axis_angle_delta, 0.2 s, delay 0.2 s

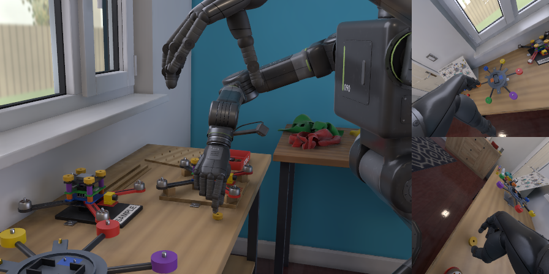R 398 20 801, 0 0 -100, 34 94 0, 20, tips 15 22 124, 15 71 126, 6 43 74, -10 41 66, -22 39 59. L 449 387 1136, 0 0 -100, -100 0 0, 96, tips 15 12 123, 21 -106 124, 4 -106 125, -13 -107 122, -28 -104 102. Camera 509 978 1194, -8 -97 -23, -100 8 2

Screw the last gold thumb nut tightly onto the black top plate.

right position: -0.2 -0.1 -2.1; gripper: 2.0; thumb: 0.0 0.0 0.0; index: 0.0 0.0 0.0; middle: 0.0 0.1 0.0; ring: 0.0 -0.1 0.0; little: 0.1 0.0 0.1
left position: 0.0 0.0 0.0
